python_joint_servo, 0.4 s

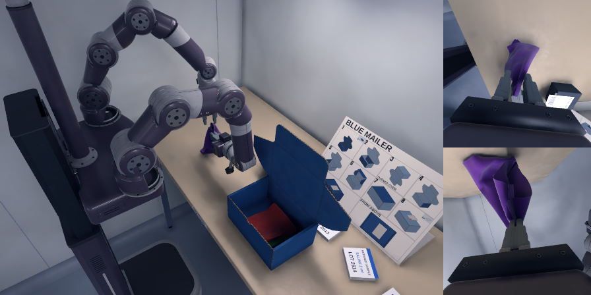R joints 6 48 37 89 -96 -79 7, 413 -9 156, 4 98 -20, -100 4 0, 2. L joints -22 25 18 100 0 38 -88, 424 40 201, -1 0 -100, 94 -34 -1, 28. Torso joints 807. Base. Camera -64 -870 951, 38 65 -66, 85 -53 -3
right.servo_j([0.110, 0.836, 0.637, 1.553, -1.667, -1.375, 0.120])
right.gripper.move(0.002)
left.servo_j([-0.389, 0.432, 0.312, 1.738, 0.003, 0.667, -1.534])
left.gripper.move(0.028)
torso.move(0.807)
base.move(0.000, 0.000, 0.000)

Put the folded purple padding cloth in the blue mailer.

right.gripper.move(0.000)
left.servo_j([-0.389, 0.425, 0.308, 1.739, 0.002, 0.677, -1.534])
